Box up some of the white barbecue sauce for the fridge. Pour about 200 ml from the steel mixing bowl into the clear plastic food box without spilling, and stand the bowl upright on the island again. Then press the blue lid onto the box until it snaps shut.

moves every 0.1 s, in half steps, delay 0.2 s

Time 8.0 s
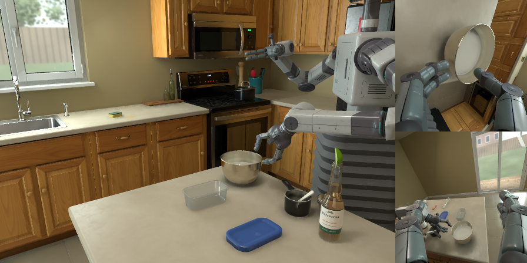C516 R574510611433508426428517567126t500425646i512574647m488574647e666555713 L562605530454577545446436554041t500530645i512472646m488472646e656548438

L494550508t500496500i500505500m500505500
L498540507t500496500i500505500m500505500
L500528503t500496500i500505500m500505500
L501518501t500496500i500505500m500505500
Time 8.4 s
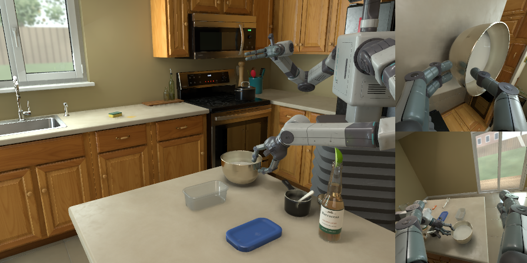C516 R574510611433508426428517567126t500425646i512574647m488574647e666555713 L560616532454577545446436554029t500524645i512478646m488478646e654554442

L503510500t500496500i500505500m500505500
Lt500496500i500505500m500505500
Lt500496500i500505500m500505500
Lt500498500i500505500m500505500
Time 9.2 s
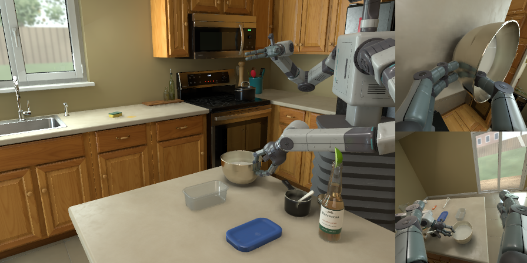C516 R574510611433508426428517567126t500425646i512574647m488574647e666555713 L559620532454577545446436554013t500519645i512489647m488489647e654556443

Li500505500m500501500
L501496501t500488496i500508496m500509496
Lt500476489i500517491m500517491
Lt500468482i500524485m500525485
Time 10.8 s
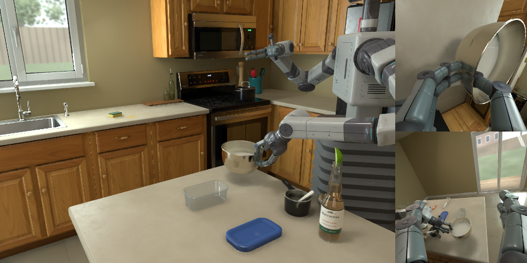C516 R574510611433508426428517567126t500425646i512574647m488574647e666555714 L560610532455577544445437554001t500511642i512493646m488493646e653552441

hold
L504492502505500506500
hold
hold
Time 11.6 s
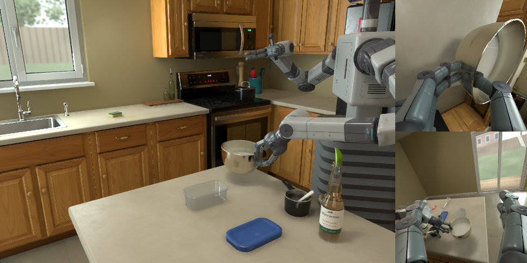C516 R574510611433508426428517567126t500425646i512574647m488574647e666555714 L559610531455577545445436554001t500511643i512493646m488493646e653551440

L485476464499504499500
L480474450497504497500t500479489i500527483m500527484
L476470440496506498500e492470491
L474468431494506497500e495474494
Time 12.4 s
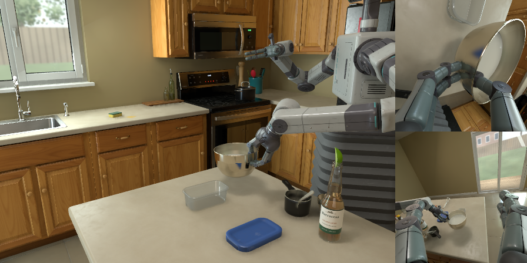C516 R574510610433508426428517567126t500425646i512574647m488574647e666555714 L550602509466585540443448564001t500512643i512493646m488493646e648539436

L471464426490506493500e472474499
L471468426490506493500e466466499
L470468427489508494500e459454500
L470472427487508493500e452436501
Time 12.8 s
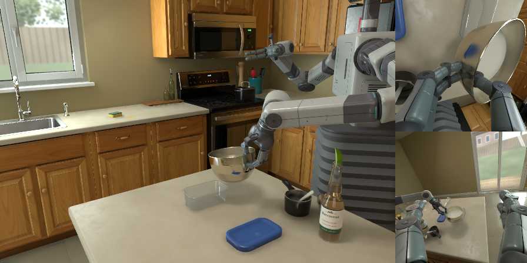C516 R574510610433508426428517567126t500425646i512574647m488574647e666555714 L543597492475591533443459571001t500512643i512494646m488493646e644532435

L471474426486506491500e440404507
Re497500500 L472480430486506491500
L471480431486506494500e437402526
L478494444489504494500e443424529
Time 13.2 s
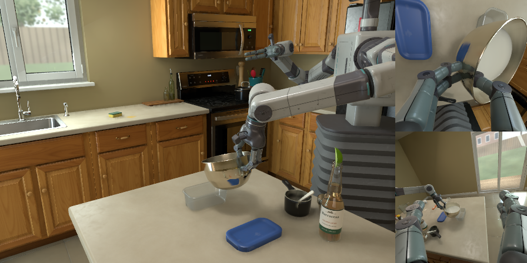C516 R574510610433508426428517567126t500425646i512574647m488574647e667555714 L536593475485596522445473579001t500512643i512494645m488494646e634515435

L477484450492504497500t500477488i500524486m500522487e457454524
L490492471496504498500e471490513
L495492480e481502507
L499492490500500503500e491504503
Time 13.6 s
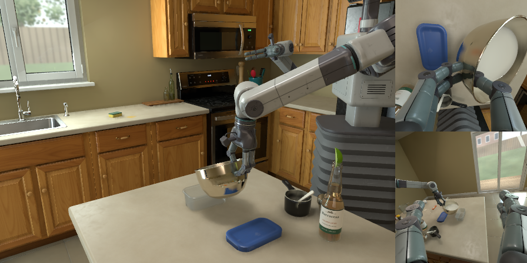C516 R574510611433508426428517567126t500425646i512574647m488574647e666555714 L530593464493599513447485583000t500513644i512496645m488497645e622498441

L503490497e494508500
Le499510499
Le500510497
Le502510496
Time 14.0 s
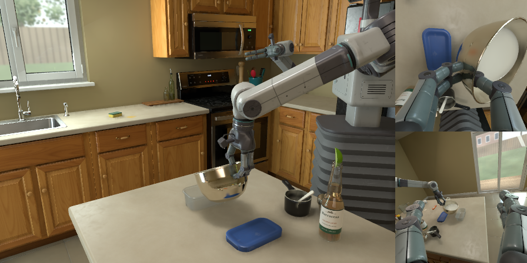C516 R574510610433508426428517567126t500425646i512574647m488574647e666555714 L530593461494599511447488584000t500513644i512496645m488497645e619497442

Lt500475487i500522486e500512497
L504488502506500503500e497508497
L504490502e500508497
Le500508497
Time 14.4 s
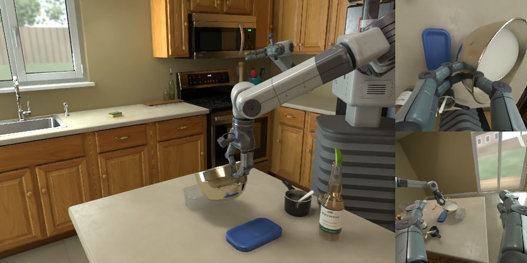C516 R574510610433508426428517567126t500425646i512574647m488574647e666555714 L530593461494599511447487584000t500513644i512496645m488497645e619497442

Le500510497
Le500508497
Le500508497
L506488503e502508496
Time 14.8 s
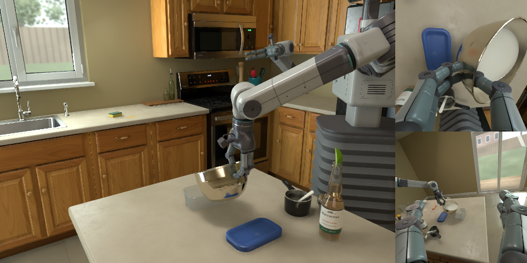C516 R574510610433508426428517567126t500425646i512574647m488574647e666555714 L530593461494599511447487584000t500513644i512496645m488497645e619497442

L505488506e502508496
Le500508497
Le500510497
Le500510497
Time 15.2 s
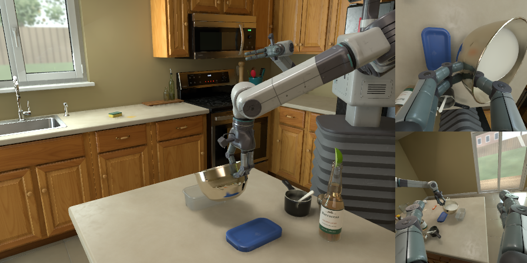C516 R574510610433508426428517567126t500425646i512574647m488574647e666555714 L530593462494599511447487584000t500513644i512496645m488497645e619497442

Le501510499
Le501510499
Le501510499
L504488502503500503500e499506499
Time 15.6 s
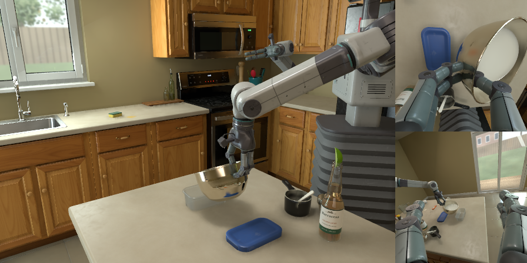C516 R574510610433508426428517567126t500425646i512574647m488574647e666555714 L530593462494599511447487584000t500513644i512496645m488497645e619497442

L504486504501502501500e491502503
L503484506499502499500e487496507
L503478509493502496500e474484516
L500476511486502491500e462476527
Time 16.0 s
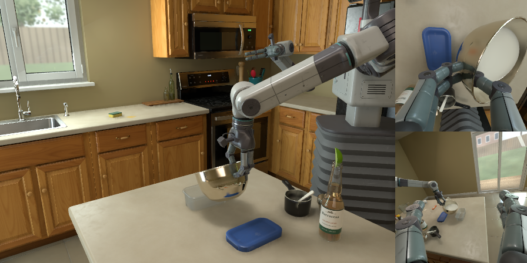C516 R574510610433508426428517567126t500425646i512574647m488574647e666555714 L530593462495599510447489584000t500513644i512496645m488497645e619496443

L498474513483502488500e452472537
L497472514483500488500e449472542
L494470517482500490500e451476544
L495474515483500491500e455482543
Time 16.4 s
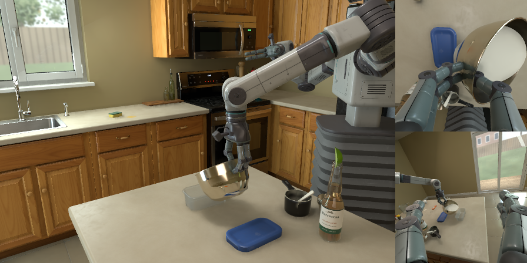C516 R574510610433508426428517567126t500425646i512574647m488574647e666555714 L529590463505600497448505585000t500513644i512496645m488497645e611490449

L497478514486500491500e461490537
L498482510492500494500e469494529
L500484508494500497500e478496521
L501486507496500498500e481502515
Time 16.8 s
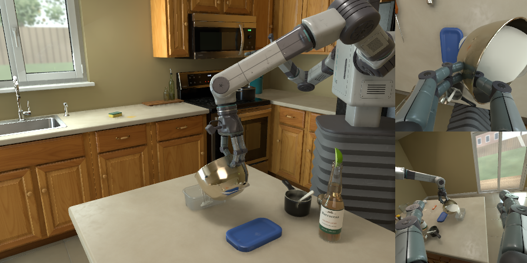C516 R574510611433508426428517567126t500425646i512574647m488574647e666555714 L528587466514598483449522583000t500513644i512497644m488497645e602485459

L501488507497500500500e486504511
L501488507497500500500e487500512
L500486508497502500500t500475486i500521488m500520488e485500514
L500486508496502498500e485500514
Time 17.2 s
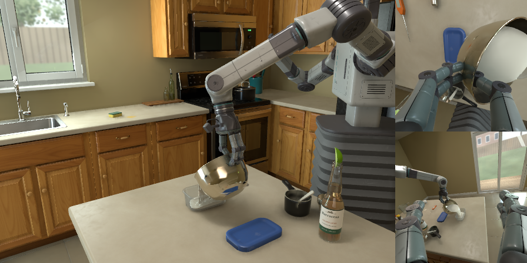C516 R574510610433508426428517567126t500425646i512574647m488574647e666555714 L527586467517596478450527582000t500513644i512497644m488497645e599484463

L501486507496500498500e484504512
L501484507497500500500
L501488507499500499500
L500488506499500499500
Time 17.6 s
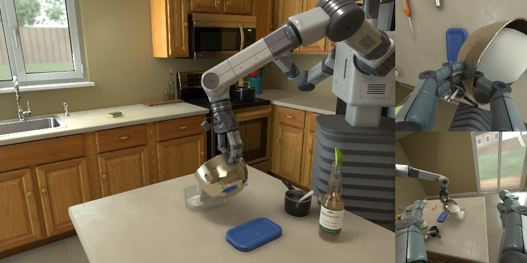C516 R574510611433508426428517567126t500425646i512574647m488574647e666555714 L526584468520594474451533581000t500513644i512497644m488497645e596483466

L501490504
L506492500504500504500
L510498490511500509500
L515506483519500512500
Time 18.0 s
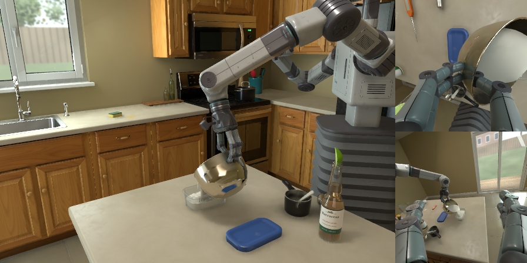C516 R574510610433508426428517567126t500425646i512574647m488574647e666555714 L526584469521594472452535581000t500513644i512497644m488497644e595483468

L518510481526500516500
L519512479529500519500
L518514481531500521500
L515514483531500521500
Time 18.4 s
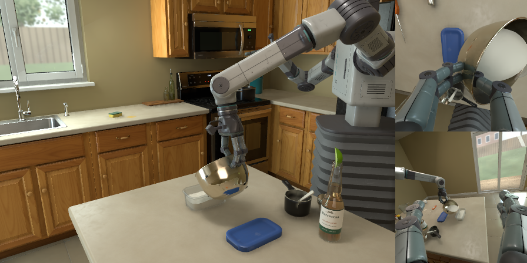C516 R574510610433508426428517567126t500425646i512574647m488574647e666555714 L528587465512598486449518584000t500513644i512497644m488497644e602485459

L512510489526500516500
L509506495522500515500
L507502499515500510500
L506496500510500507500
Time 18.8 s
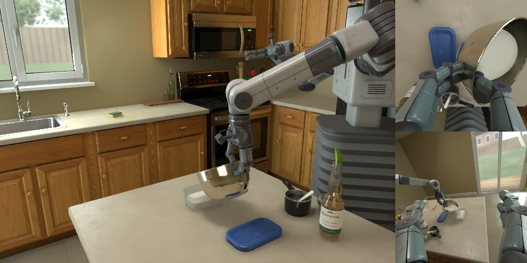C516 R574510610433508426428517567126t500425646i512574647m488574647e666555714 L531592461500600505448496586000t500513644i512497644m488497645e614493446

hold
hold
hold
hold
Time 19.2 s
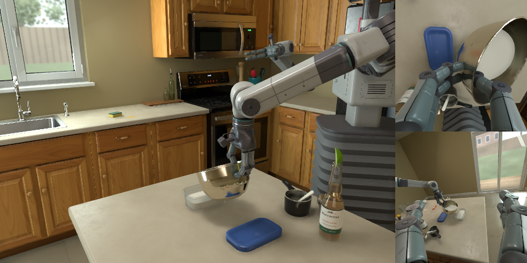C516 R574510611433508426428517567126t500425646i512574647m488574647e666555714 L531593461496599510449490585000t500513644i512497644m488497645e619497443

Lt500474485i500520488
L504492502
hold
hold
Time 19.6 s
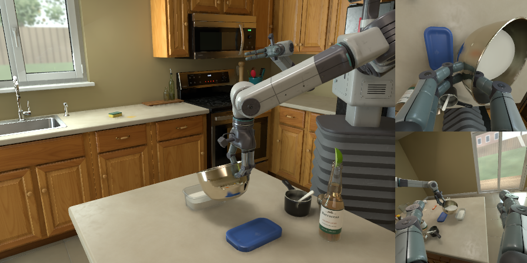C516 R574510610433508426428517567126t500425646i512574647m488574647e666555714 L531593461497599510449490585000t500513644i512497644m488497645e619497443

L507490510506498503500
L511488520508496506500
L519486537513496507500
L527488552514496509500
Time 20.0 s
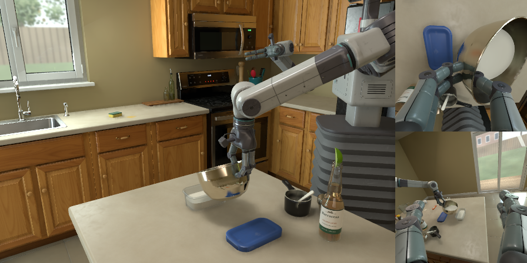C516 R574510610433508426428517567126t500425646i512574647m488574647e666555714 L532593462496599511448489585000t500513644i512497644m488497645e619497442

L534492565518494510500
L536496573519492512500e553584475
L539504582521492513500e560630476
L540510586519492515500e560638490
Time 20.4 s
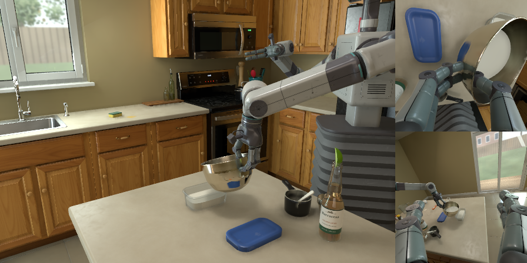C516 R574510610433508426428517567126t500425646i512574647m488574647e666555714 L537593474490598520445478581000t500513644i512497645m488497645e627503438

L542518579519492515500e558620500
L536512585519492515500e542582507
L537518583518492516500e538558508
L537526580517492515500e531548509
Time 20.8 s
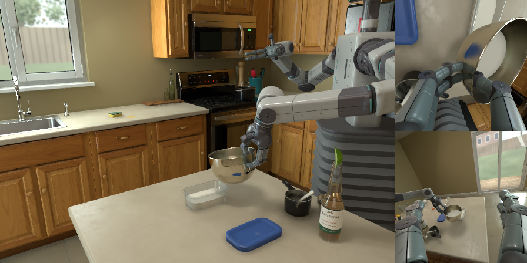C516 R574510610433508426428517567126t500425646i512574647m488574647e666555714 L544597492480593531443463574000t500513644i512497645m488497645e640528434

L537528580515494513500e521540511
L536530582514494512500e512534510
L533530579511492509500e501532513
L533530582510492507500e495538515
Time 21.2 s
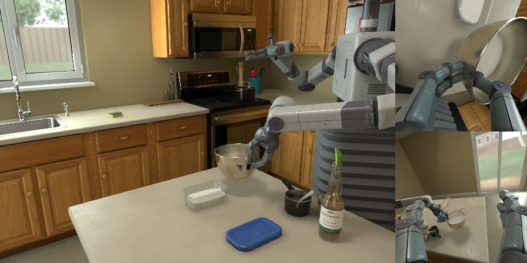C516 R574510611433508426428517567126t500425646i512574647m488574647e666555714 L552604509471588537443453567000t500513644i512496645m488496645e646537435

L529528574507494507500e495546521
L526528566505496506500e496554525
L521526549e499546525
L516526532503498503500e501536521
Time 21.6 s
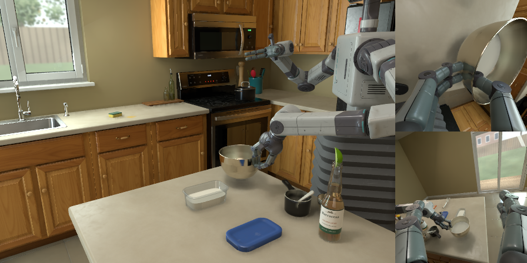C516 R574510611433508426428517567126t500425646i512574647m488574647e666555714 L558612526466586539441448562000t500513644i512496645m488496645e645544438

L509520516e502522514
L506514503e503510509
L503506500e503506506
Le503502503
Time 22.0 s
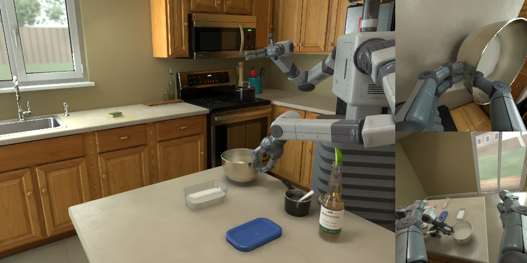C516 R574510611433508426428517567126t500425646i512574647m488574647e666555714 L560618532466586538440449561000t500513644i512496645m488496645e645553442

L503496500
hold
hold
hold
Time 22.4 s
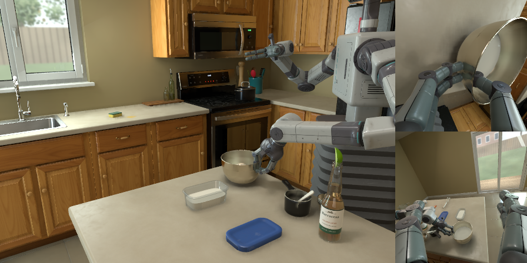C516 R574510611433508426428517567126t500425646i512574647m488574647e666555714 L560620532466586538440449561000t500513644i512496645m488496645e645554443

hold
hold
L500492500
hold
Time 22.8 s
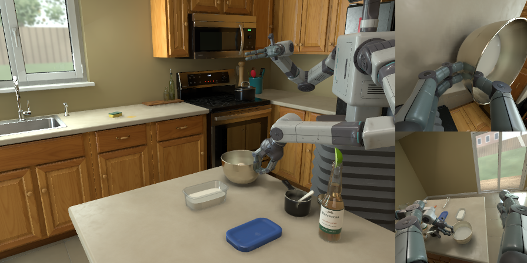C516 R574510611433508426428517567126t500425646i512574647m488574647e666555714 L560620532466586538440449561000t500513644i512496645m488496645e645554443

hold
hold
L503500503500500500500t500484492i500513494m500513494
L503502503t500497499i500502499m500502499
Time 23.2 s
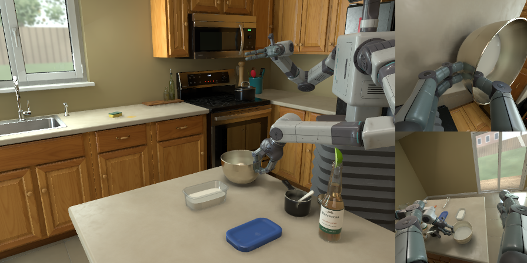C516 R574510611433508426428517567126t500425646i512574647m488574647e666555714 L560620532466586538440448561000t500513644i512496645m488496645e645554443

Lt500501500i500499500m500499500
L503496500t500501500i500498500m500499500
L503496500t500502500i500498500m500498500
L503492500t500502500i500498500m500498500
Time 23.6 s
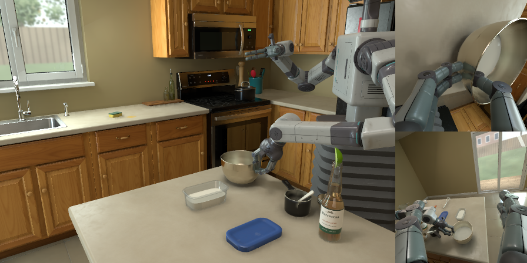C516 R574510611433508426428517567126t500425646i512574647m488574647e666555714 L560620532466586538440449562002t500515644i512495645m488495645e645555443

L503484500t500508500i500488500m500488500
L503476500t500515500i500481501m500478500
L506464500500498503500t500519501i500477502m500476501
L507454499503498506500t500520501i500478501m500478501
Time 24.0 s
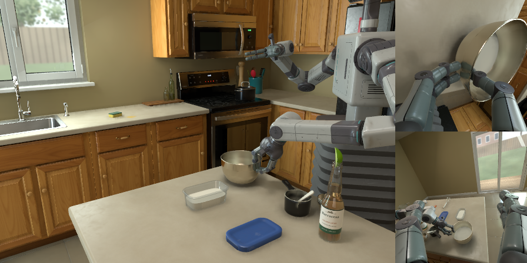C516 R574510611433508426428517567126t500425646i512574647m488574647e666555714 L560618532466586538440449561013t500519645i512489645m488489645e645554443

L510448493510498510500t500520501i500479501m500481501
L513446490514496515500t500513500i500485500
L513456493511496514500t500505500m500492500
L510468496508498512500t500499500
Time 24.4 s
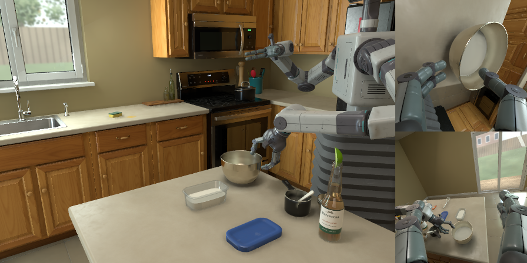C516 R574510611433508426428517567126t500425646i512574647m488574647e666555714 L561608531460582542442442558062t500543646i512463647m488463647e646547439

L506482497t500498500m500498500
hold
L501496501
hold
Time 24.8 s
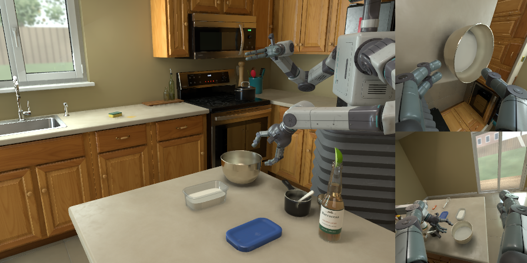C516 R574510611433508426428517567126t500425646i512574647m488574647e666555714 L562602530454577545445436554070t500544646i512457647m488458647e653542436

L500496500t500503500i500497500m500497500
L493492496494500500500t500508500i500491500m500491500
L483488491486502500500t500514500i500486500m500486500
L469482485479504498500t500517500i500483500m500483500
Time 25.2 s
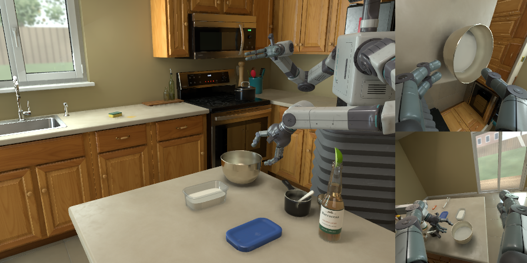C516 R574510611433508426428517567126t500425646i512574647m488574647e666555714 L562602530454577545445436554072t500545646i512456647m488456647e653542436

L458476479472504496500t500517500i500484500m500484500e438482504
L454472475469504496500e443502513
L453470473466504496500
L454472475466504496500
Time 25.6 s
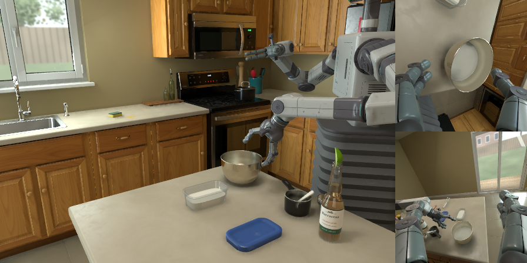C516 R574510611433508426428517567126t500425646i512574647m488574647e666555714 L554599526457584532446448566110t500564646i512438647m488437647e642538437

L448470474466504496500t500500499
L440466471461504496500t500499500
L434462468455506496500
L434462468455506496500
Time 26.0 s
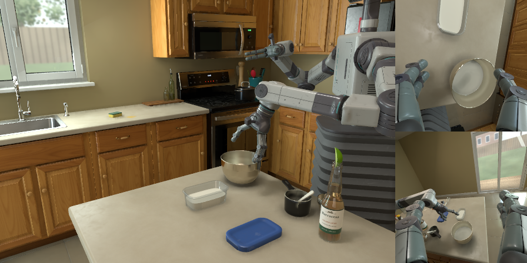C516 R574510611433508426428517567126t500425646i512574647m488574647e666555714 L542593519460591510447468578116t500567646i512435647m488434647e630544442

L441468473461504496500
L461476482473502498500
L479484489483502500500
L495492494
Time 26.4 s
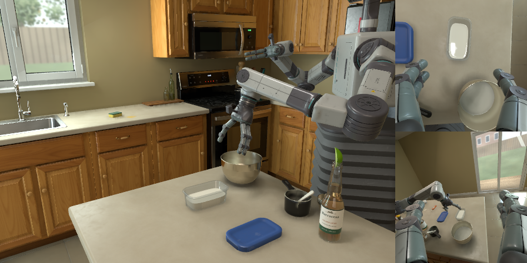C516 R574510611433508426428517567126t500425646i512574647m488574647e666555714 L529586512463592484450495586115t500567646i512435647m488434647e615550453

L501496499
hold
hold
hold
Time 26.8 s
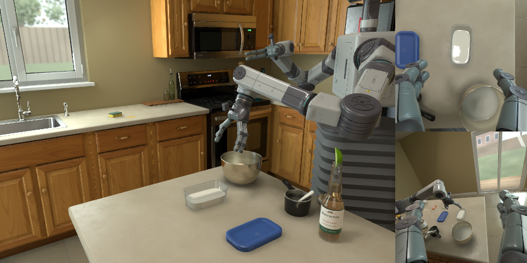C516 R574510611433508426428517567126t500425646i512574647m488574647e666555714 L527585511463591479450500587115t500567646i512435647m488434647e612550455

Le493476493
Le488452484
Le488448484
Le491450484
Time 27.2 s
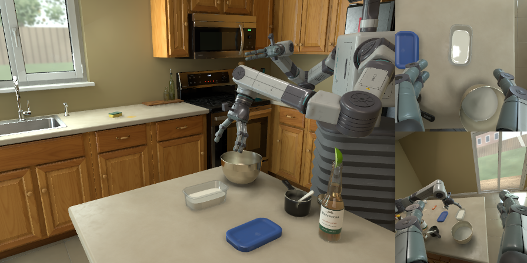C516 R574510611433508426428517567126t500425646i512574647m488574647e666555714 L527585511463591479450500587115t500567646i512435647m488434647e611548455

Le489456491
Le490458493
Le492462494
L503496500e492458494
